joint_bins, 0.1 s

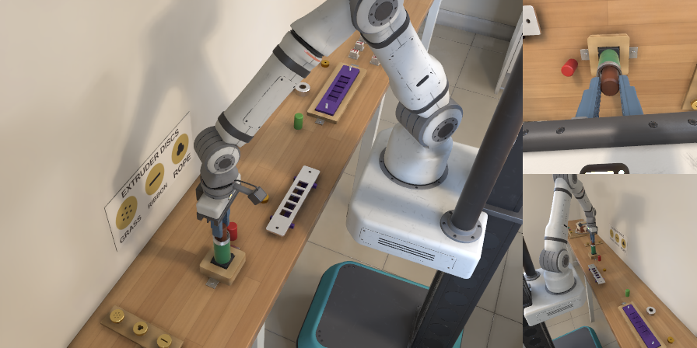R joints -48 28 109 0 43 48, 397 375 152, 0 1 -100, 0 100 1, 22. Torso joints 573. Base. Camera 47 1035 1102, 25 -64 -73, -92 -38 2

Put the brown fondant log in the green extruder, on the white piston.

128 130 129 128 126 128 46 128 128 128 128
